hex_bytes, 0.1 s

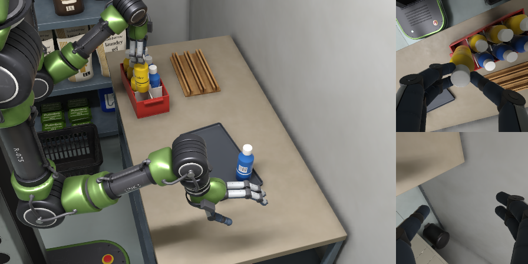R 137 915 647, 78 62 6, 62 -78 5, 100, tips 0 -59 146, 12 58 147, -12 58 147. L -157 911 1235, -1 100 0, 19 0 98, 18, tips 0 18 145, 12 -18 146, -12 -17 146. Base. Camera 1153, 2 71 70, 100 -3 0

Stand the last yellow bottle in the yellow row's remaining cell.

8008008008008008003508008008008008008008008008008008018778157FD801F93800800800800800800800800800800800800
